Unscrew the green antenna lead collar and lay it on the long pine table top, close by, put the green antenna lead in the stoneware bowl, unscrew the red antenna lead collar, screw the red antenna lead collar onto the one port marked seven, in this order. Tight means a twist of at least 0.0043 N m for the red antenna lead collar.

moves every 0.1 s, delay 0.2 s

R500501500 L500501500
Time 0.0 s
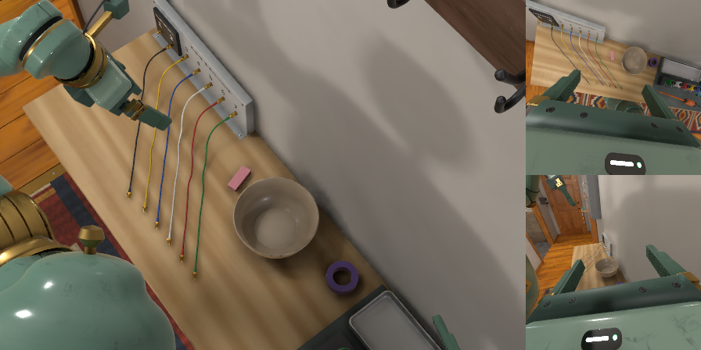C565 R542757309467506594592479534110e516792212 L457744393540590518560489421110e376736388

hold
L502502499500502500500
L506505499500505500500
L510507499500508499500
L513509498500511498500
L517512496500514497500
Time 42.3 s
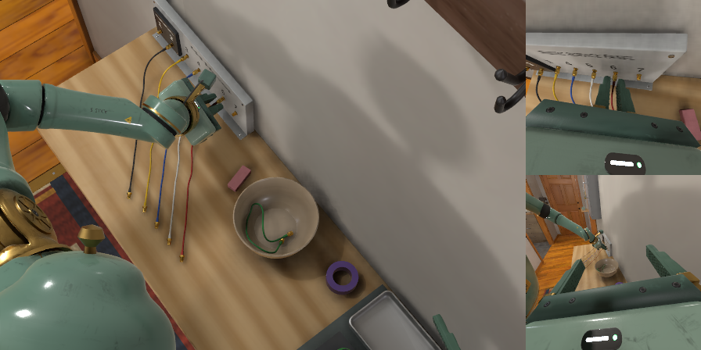C565 R542757309467506594592479534110e516791212 L477829439536572559555534424012e396752393

L499502504
L498499504
L498495502
L500492500
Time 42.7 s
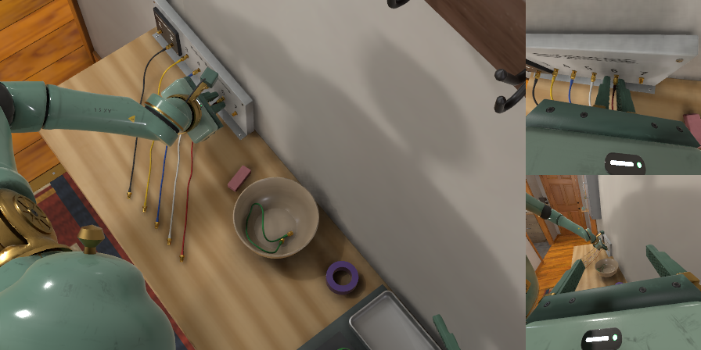C565 R542757309467506594592479534110e516791212 L477830440536572559555534424013e397753393

L502494497
L503501495
L502510497
L499514502
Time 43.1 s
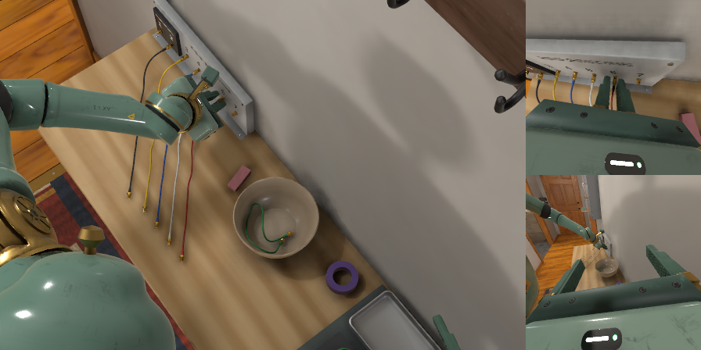C565 R542757309467506594592479534110e516791212 L478828439536572559555534424012e397752393

L496510506
L494501507
L496492503
L500487498
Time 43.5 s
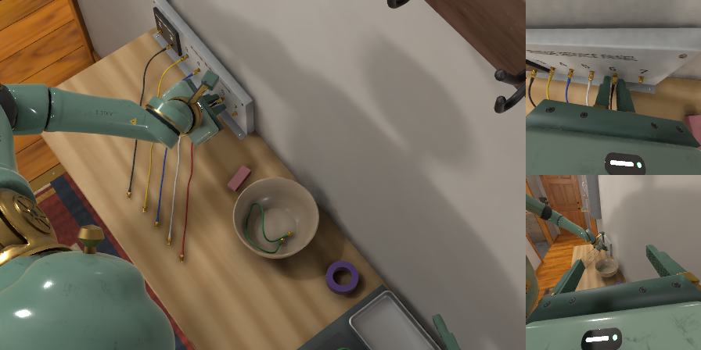C565 R542757309467506594592479534110e516791212 L477831441536572559555534424012e398754393

L503491495
L504500495
L502510498
L498514502
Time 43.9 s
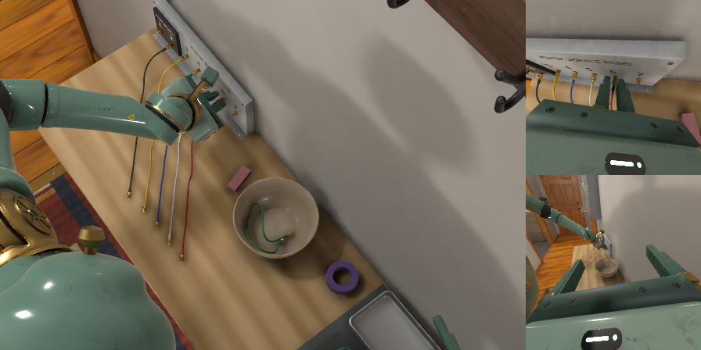C565 R541757309467506594592479534110e516791212 L478828439536572559555534424012e397752393

L496509505
L494500506
L497492503
L500488498
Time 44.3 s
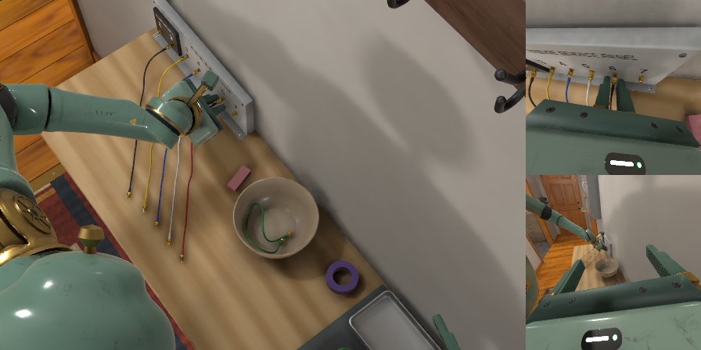C565 R542757309467506594592479534110e516791212 L477831440536572559555534424012e397754393

L503491496
L504500495
L502509497
L498514502
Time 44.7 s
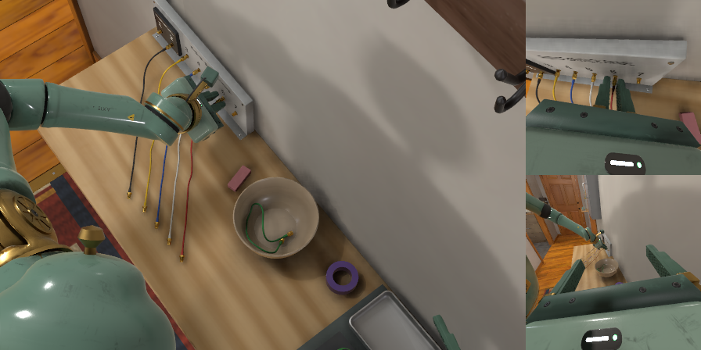C565 R542757309467506594592479534110e516791212 L478828439536572559555534424012e397752393

L496509505
L495501507
L496494504
L499492500
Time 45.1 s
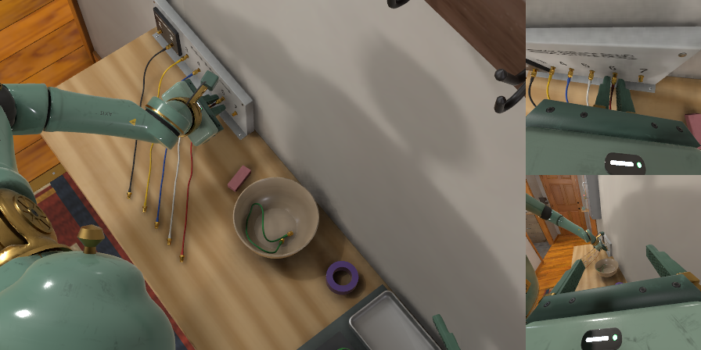C565 R542757309467506594592479534110e516791212 L477831441536572559555534424013e397753393

L500494499
L501499499501499500487
L501501499
L501501499499500499500
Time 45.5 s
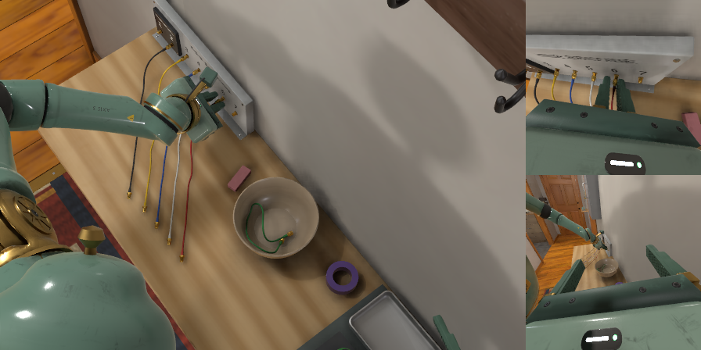C565 R542757309467506594592479534110e516791212 L477829440536572559555534424012e397752393

L501501499494500495500
L500501499488500491500
L500501499484500489500
L500501499484500488500
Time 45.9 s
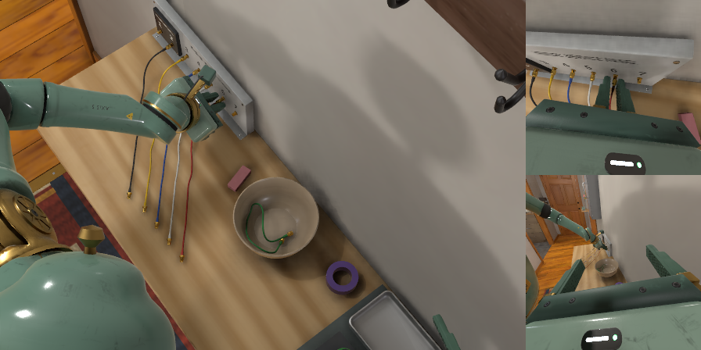C565 R542757309467506594592479534110e516791212 L478829439541575553558524422007e396750394

L499501499484500488500
L499500499486500489500
L499500500491500493500
L498500500
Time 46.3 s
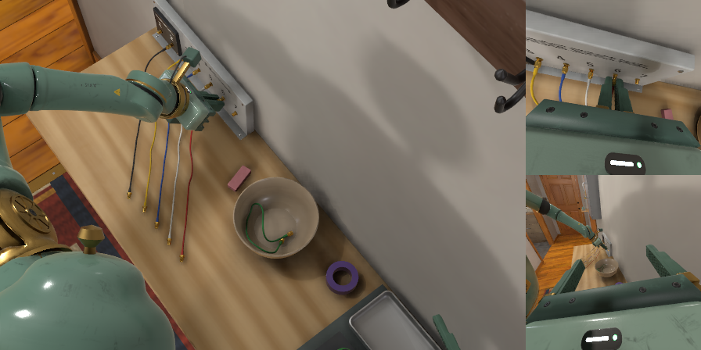C565 R542757309467506594592479534110e516791212 L478829439554577535559495419007e394745396

hold
hold
hold
L497501497
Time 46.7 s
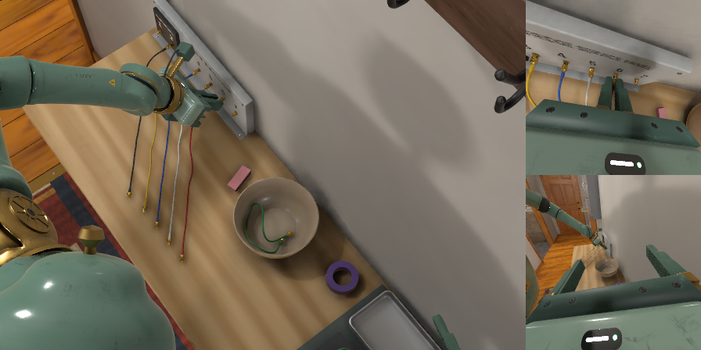C565 R542757309467506594592479534110e516791212 L477829439556576533559491420007e394744396

L495501494
L499501486
L504501480
L510500479
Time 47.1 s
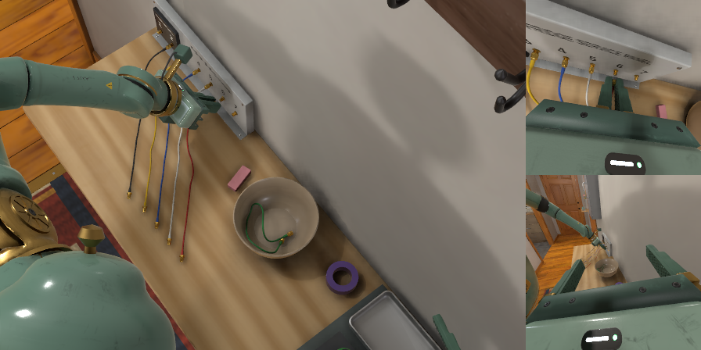C565 R542757309467506594592479534110e516791212 L476829436555577533559492420007e392743395

L513500483
L512500491
L509501499
hold
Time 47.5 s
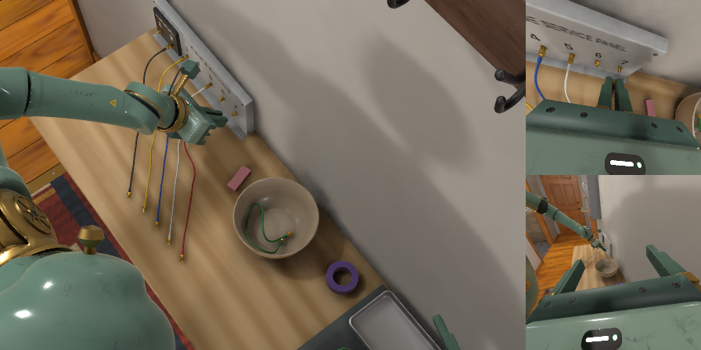C565 R542757309467506594592479534110e516791212 L481828429555576533559492420007e393746394

L501501501
hold
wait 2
L501501501
L502501502
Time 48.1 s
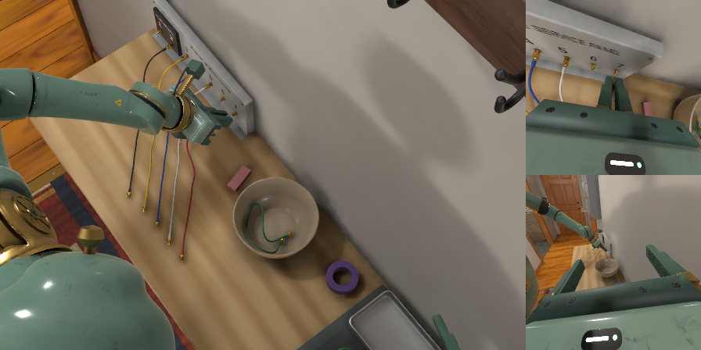C565 R542757309467506594592479534110e516791212 L482828430556576533559491420007e393747394

L503502502
L503501502
L503501502
L503501502501500501500
